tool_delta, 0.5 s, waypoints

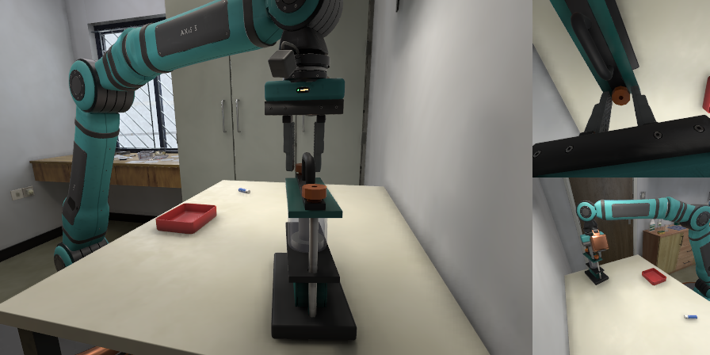R 56 71 420, -1 100 0, -97 -1 23, 31. Camera 1090, 0 22 98, 100 2 0

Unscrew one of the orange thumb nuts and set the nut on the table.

R500501500500500650500
